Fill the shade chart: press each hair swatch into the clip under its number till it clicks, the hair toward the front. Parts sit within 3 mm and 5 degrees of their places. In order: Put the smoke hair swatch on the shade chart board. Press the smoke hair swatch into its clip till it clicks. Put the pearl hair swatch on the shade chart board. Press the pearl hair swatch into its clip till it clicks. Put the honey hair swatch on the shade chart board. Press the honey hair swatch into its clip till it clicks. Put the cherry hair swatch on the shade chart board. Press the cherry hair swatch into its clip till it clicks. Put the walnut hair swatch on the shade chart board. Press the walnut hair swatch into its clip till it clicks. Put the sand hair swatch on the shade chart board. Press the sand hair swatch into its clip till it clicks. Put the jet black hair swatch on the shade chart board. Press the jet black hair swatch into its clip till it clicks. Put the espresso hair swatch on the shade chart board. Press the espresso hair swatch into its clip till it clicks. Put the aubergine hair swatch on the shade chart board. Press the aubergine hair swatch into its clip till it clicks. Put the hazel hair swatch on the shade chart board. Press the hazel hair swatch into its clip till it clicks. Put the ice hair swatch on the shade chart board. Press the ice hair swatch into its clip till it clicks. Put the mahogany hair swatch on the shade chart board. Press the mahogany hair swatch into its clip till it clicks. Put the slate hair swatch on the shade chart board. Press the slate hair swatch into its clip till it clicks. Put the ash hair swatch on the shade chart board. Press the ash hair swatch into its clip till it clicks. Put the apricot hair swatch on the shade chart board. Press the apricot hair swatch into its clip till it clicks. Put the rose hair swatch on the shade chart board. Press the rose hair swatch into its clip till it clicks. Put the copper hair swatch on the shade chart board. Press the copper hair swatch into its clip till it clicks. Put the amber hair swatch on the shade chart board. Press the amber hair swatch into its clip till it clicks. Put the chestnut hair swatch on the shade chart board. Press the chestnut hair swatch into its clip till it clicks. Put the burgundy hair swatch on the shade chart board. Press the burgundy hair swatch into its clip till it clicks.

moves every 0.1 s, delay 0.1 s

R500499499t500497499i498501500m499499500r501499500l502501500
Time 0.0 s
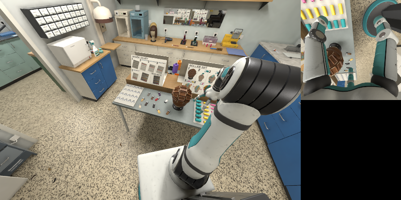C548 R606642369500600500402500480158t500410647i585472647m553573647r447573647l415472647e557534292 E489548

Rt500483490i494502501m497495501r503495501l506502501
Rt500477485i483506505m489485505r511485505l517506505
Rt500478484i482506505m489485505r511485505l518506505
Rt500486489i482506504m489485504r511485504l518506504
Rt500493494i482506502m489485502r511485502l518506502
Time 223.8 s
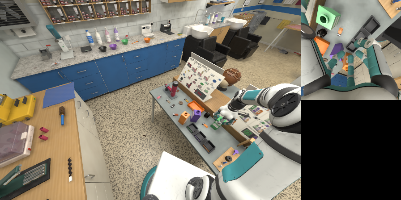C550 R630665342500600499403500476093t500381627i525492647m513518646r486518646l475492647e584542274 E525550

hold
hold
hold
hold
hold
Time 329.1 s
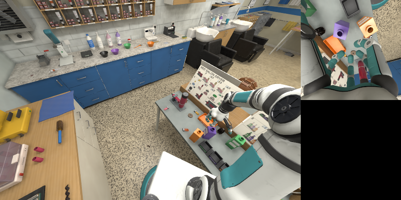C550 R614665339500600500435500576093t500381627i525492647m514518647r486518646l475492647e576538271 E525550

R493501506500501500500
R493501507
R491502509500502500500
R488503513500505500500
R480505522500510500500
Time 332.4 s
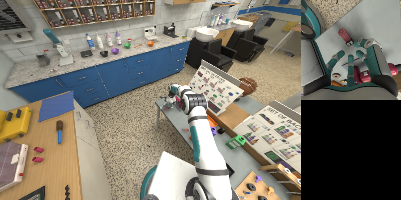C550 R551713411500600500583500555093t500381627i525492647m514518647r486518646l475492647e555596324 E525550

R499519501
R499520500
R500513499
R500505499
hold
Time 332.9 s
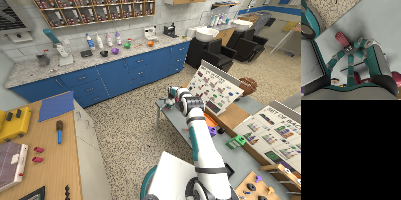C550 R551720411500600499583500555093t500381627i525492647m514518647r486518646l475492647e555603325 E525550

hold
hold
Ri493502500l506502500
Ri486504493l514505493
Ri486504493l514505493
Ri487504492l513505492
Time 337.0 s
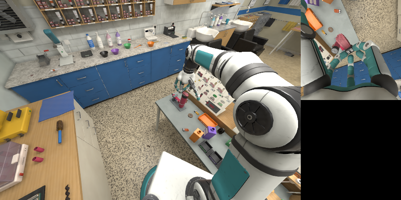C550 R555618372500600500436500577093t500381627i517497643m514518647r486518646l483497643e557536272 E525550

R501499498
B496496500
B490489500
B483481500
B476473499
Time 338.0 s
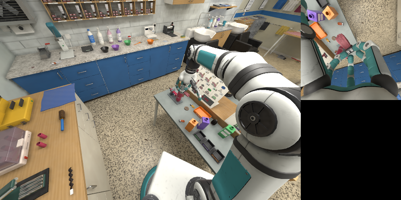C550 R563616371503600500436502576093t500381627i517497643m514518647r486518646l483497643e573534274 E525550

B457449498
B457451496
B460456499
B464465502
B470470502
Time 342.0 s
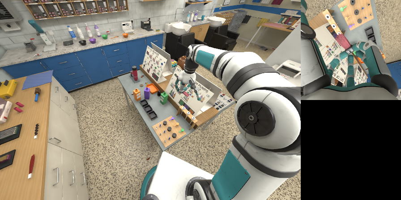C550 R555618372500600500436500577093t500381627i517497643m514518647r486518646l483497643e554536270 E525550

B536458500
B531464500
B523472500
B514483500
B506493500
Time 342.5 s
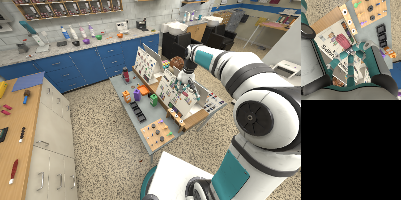C550 R554618371500600500436500577093t500381627i517497643m514518647r486518646l483497643e554536270 E525550

B505497500
B510495500
B517490500
B524485499
B531482499
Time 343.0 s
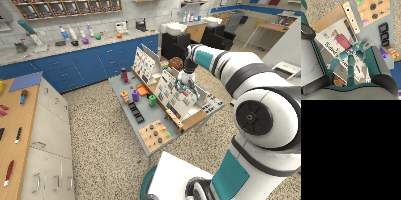C550 R555618372501600500436500577093t500381627i517497643m514518647r486518646l483497643e557536271 E525550

B537479500
B541476500
B545473500
B548471500
B550470499
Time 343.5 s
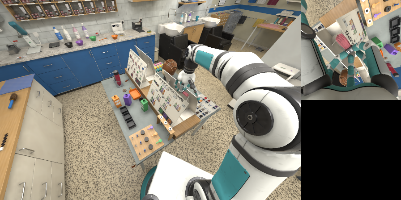C550 R555618372500600500436500577093t500381627i517497643m514518647r486518646l483497643e555536270 E525550

B552470499
B553469500
B552469500
B550470499
B548472499
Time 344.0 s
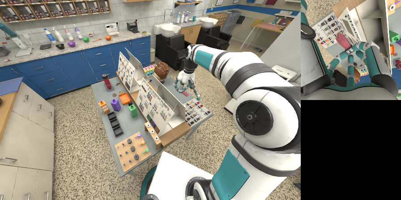C550 R555618372500600500436500577093t500381627i517497643m514518647r486518646l483497643e554536269 E525550

B545474500
B541476500
B535479500
B530483500
B524486500
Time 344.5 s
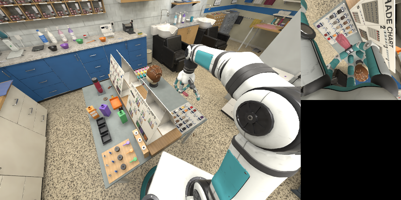C550 R554618371500600500436500577093t500381627i517497643m514518647r486518646l483497643e555536270 E525550

B517490500
B510494500
hold
hold
hold
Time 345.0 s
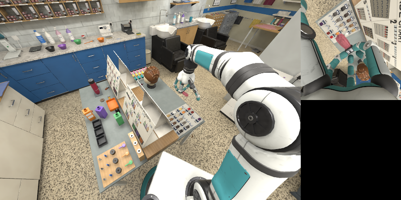C550 R554618371500600500436500577093t500381627i517497643m514518647r486518646l483497643e557536271 E525550

hold
hold
hold
hold
hold
R503502500
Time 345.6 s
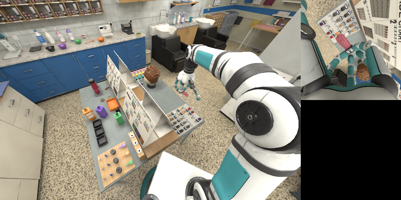C550 R555618372500600500436500577093t500381627i517497643m514518647r486518646l483497643e557536271 E525550

R505505503
R506506504
R506506504500499500500
R509510507500497500500
R513516511500495500500
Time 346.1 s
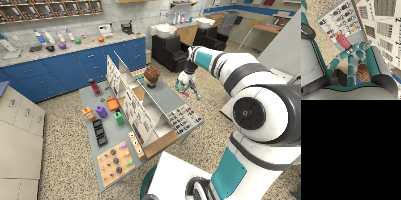C550 R557621374500600500435500576093t500381627i517497643m514518647r486518646l483497643e558537274 E525550

R518524517501491500500
R523531522501486500500
R525536524500483500500
R525537523500481500500
R524538522501480500500
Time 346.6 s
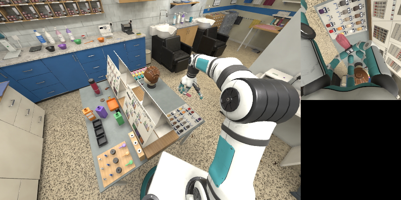C550 R568637386500600499419501559093t500381627i517497643m514518647r486518646l483497643e561544287 E525550

R524538521501479500500
R523540521501477500500
R522541521501477500500
R520542519501477500500
R519543518501477500500
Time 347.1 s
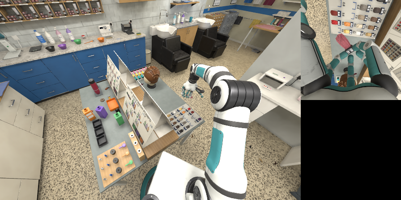C550 R580660398500600499402500521093t500381627i517497643m514518647r486518646l483497643e567558303 E525550

R518544517501477500500
R516545515501477499500
R515546513501478499500
R513547511501480500500
R511549510501481500500
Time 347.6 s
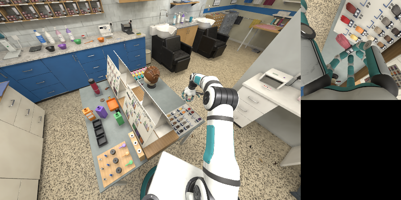C550 R589685407500600499402500479093t500381627i517497643m514518647r486518646l483497643e572577315 E525550

R509549508501482500500
R506546505501485500500
R504541503501489500500
R503530501501494500500
R502520499501498500500
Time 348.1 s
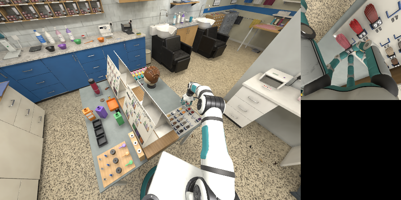C550 R592710411500600499412499453093t500381627i517497643m514518647r486518646l483497643e575597322 E525550

R500510499
R500504499
R500501498
hold
R500499499
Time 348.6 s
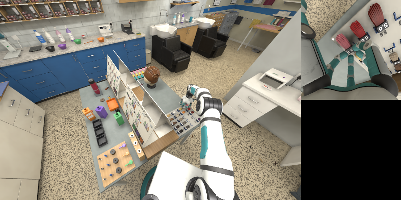C550 R592715411500600500412500452093t500381627i517497643m514518647r486518646l483497643e575602323 E525550

hold
hold
hold
R500504498500498500500
R499508497500497500500
R499508497
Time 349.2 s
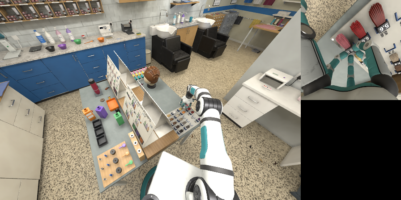C550 R592716411500600500413500451093t500381627i517497643m514518647r486518646l483497643e575602324 E525550

R500503498
R501501499
hold
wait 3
Ri506498499l494498499
hold
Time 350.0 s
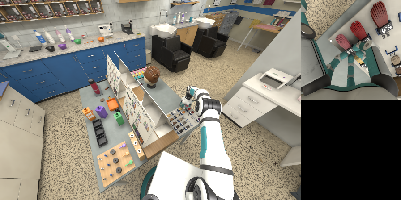C550 R592718411500600500413500450093t500381627i518497643m514518647r486518646l483497643e575604324 E525550

Ri506497499l494497499
Ri507497500l494497499
Ri505497503l494497503
Ri503497503l497498503
R500499498i499497503
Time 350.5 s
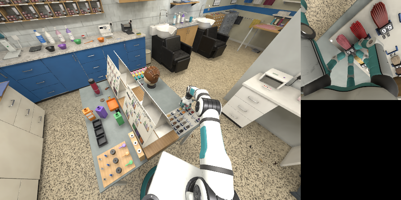C550 R592718411500600500413500450093t500381627i524494642m514518647r486518646l475494642e575604324 E525550

Ri499497502l501500501
Ri499496502
Ri502497503
Ri506498503
Ri510500503
R501499498i513501503
R500492498i514503502
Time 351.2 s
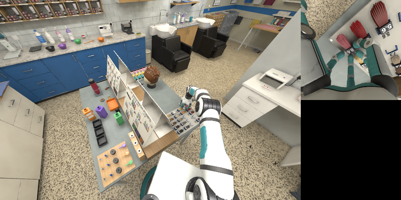C550 R592718411500600500413500450093t500381627i523491646m514518647r486518646l474493645e575604324 E525550

R500485498500499500500i513504501
R503484502i510503500
R507487508i499499499l500499501
R509495512500499500500i492497500
R509501513i490497500l501499501
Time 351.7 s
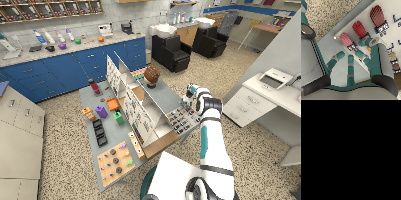C550 R593712413500600500414500449093t500381627i536495646m514518647r486518646l474493645e575603324 E525550

R504506506l501500501
R500508499i496499500
R498507496
R497507496
R497508497m500502502
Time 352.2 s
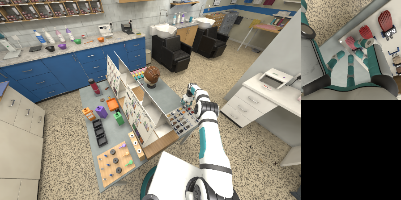C550 R595715416500600500414500448092t500381627i526492647m513517645r486518646l474492646e576611325 E525550

R498509497m500504503
Rm499506504
R500508499m498509504
Rm498511504
Rm497513505
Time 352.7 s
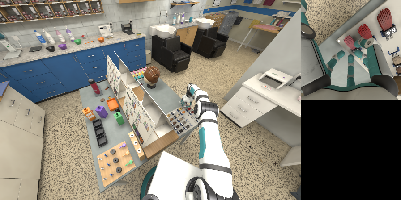C550 R594716416500600499414500448090t500381627i526492647m512514643r486518646l475492646e576612326 E525550

R499506499m496514504
R500500500
R501491501m497514504
R500473500m500511504
R500456498501501500500m505501503
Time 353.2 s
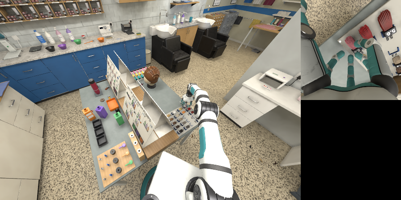C550 R595715416500600499414500448095t500381627i526492647m508524646r486518646l475492646e576611325 E525550

R499447496501502500500m505493500
R497448494500503500500m503491499
R496448494500503500500m501493498
R495449493500503501500
R493448491500504501500
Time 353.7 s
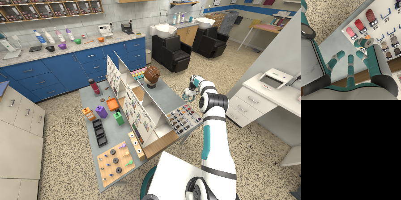C550 R593689414501600500413501451094t500381627i526492647m513520647r486518646l475492646e574590320 E525550

R492449490499505500500
R490450488499505500500
R488452486499504500500
R486452484500504500500
R485453482500504500500
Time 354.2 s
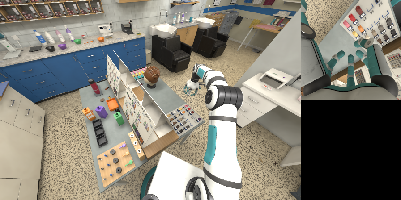C550 R588662409500600500409500459093t500381627i526492647m513518647r486518646l475492646e571571312 E525550

R483454480500504500500
R481457478499504501500
R478459476499504501500
R477461474499504500500
R475463472499504500500
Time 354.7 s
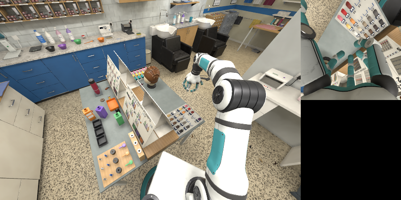C550 R578639399500600500406500466093t500381627i526492647m513518647r486518646l475492646e566554299 E525550

R474466471500504500500
R473470470500503500500
R474473470499502501500
R478479474499502501500
R483485480
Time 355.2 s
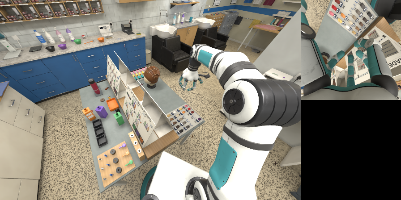C550 R564622384500600500404500472093t500381627i526492647m513518647r486518646l475492646e560541283 E525550

R490492488
hold
hold
hold
hold
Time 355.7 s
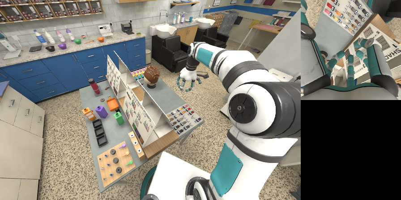C550 R559618378500600500404500473093t500381627i526492647m513518647r486518646l475492646e558539278 E525550

B496502500
B490506500
B483510500
B476514500
B470518500
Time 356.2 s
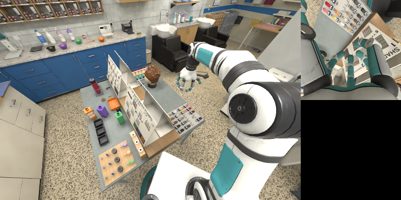C550 R559618378500600500404500473093t500381627i526492647m513518647r486518646l475492646e558539277 E525550

B464522500
B459525501
B455527501
B452529500
B450530500
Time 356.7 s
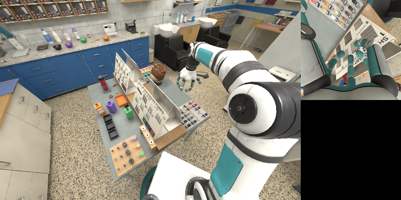C550 R559618378500600500404500473093t500381627i526492647m513518647r486518646l475492646e558538277 E525550

B448531501
B448531501
B448531500
B449531500
B452529500
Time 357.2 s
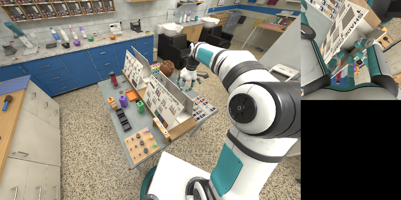C550 R559618378500600500404500473093t500381627i526492647m513518647r486518646l475492646e559539278 E525550

B455527501
B459524501
B464521500
B470518500
B477515500
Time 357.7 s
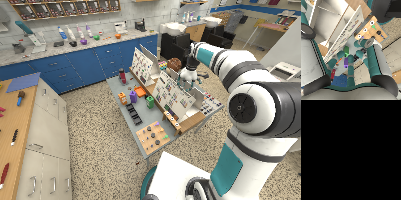C550 R560618379500600500404500473093t500381627i526492647m513518647r486518646l475492646e559539278 E525550

B483510500
B490506500
B496503500
B496505500
B490512500
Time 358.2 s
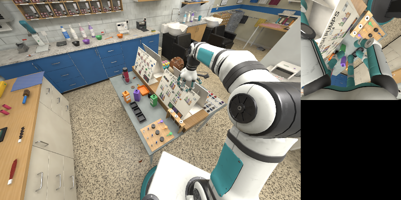C550 R560618379500600500404500473093t500381627i526492647m513518647r486518646l475492646e559539278 E525550

B482520500
B476527501
B472532501
B470535500
B468537500
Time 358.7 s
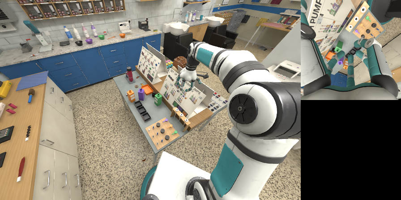C550 R559618378500600500404500473093t500381627i526492647m513518647r486518646l475492646e558538277 E525550

B468537501
B470535501
B473531501
B477527500
B482521500
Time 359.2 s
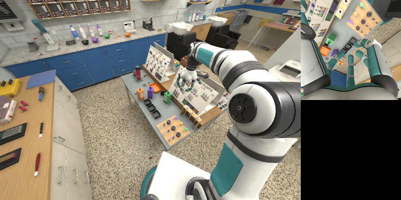C550 R560618378500600500404500473093t500381627i526492647m513518647r486518646l475492646e559539278 E525550

B489513500
B495506500
B498506500
B498514500
B496525500
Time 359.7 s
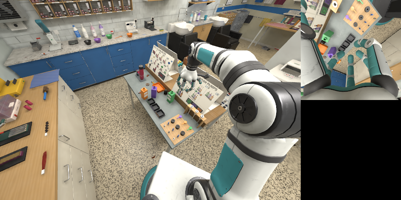C550 R560618378500600500404500473093t500381627i526492647m513518647r486518646l475492646e558539278 E525550

B493535501
B491543501
B491548500
B491550500
B490549501
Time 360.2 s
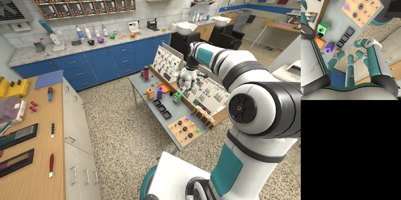C550 R559618378500600500404500473093t500381627i526492647m513518647r486518646l475492646e558539278 E525550

B490547501
B492543500
B493536500
B495527500
B497516500
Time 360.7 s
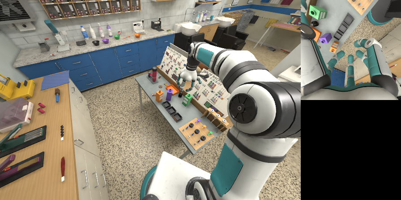C550 R560618378500600500404500473093t500381627i526492647m513518647r486518646l475492646e560538277 E525550

B499507500
B503509500
B507521500
B512535500
B516546500
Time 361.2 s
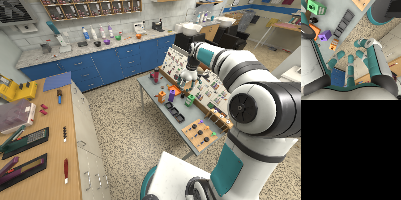C550 R559618379499600500404499473093t500381627i526492647m513518647r486518646l475492646e557539279 E525550

B518553500
B519556500
B519555500
B518551500
B515542500
